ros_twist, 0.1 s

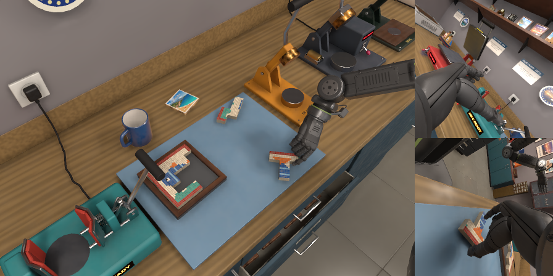R 352 -411 917, 43 10 -90, -23 97 0, 46, tips 13 -1 105, 13 79 105, 6 36 62, -8 34 56, -18 33 50. L 457 240 1162, 60 -80 -3, -80 -59 -8, 81, tips 13 10 103, 18 -89 104, 3 -89 105, -11 -90 102, -24 -88 86. Base. Camera 375 203 1700, 23 -57 -79, -93 -37 -1

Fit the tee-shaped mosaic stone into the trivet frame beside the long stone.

right_twist: {linear: {x: -0.003, y: -0.001, z: 0.008}, angular: {x: 0.04, y: 0.01, z: 0.01}}
right_gripper: {position: 0.046}
right_thumb: {thumb_x: 0.000, thumb_y: 0.000, thumb_z: 0.000}
right_index: {index_x: 0.000, index_y: 0.000, index_z: 0.000}
right_middle: {middle_x: 0.000, middle_y: 0.000, middle_z: 0.000}
right_ring: {ring_x: 0.000, ring_y: 0.000, ring_z: 0.000}
right_little: {little_x: 0.000, little_y: 0.000, little_z: 0.000}
left_twist: {linear: {x: 0.000, y: 0.000, z: 0.000}, angular: {x: 0.00, y: 0.00, z: 0.00}}
left_gripper: {position: 0.081}
left_thumb: {thumb_x: 0.000, thumb_y: 0.000, thumb_z: 0.000}
left_index: {index_x: 0.000, index_y: 0.000, index_z: 0.000}
left_middle: {middle_x: 0.000, middle_y: 0.000, middle_z: 0.000}
left_ring: {ring_x: 0.000, ring_y: 0.000, ring_z: 0.000}
left_little: {little_x: 0.000, little_y: 0.000, little_z: 0.000}
cmd_vel: {linear: {x: 0.000, y: 0.000}, angular: {z: 0.00}}
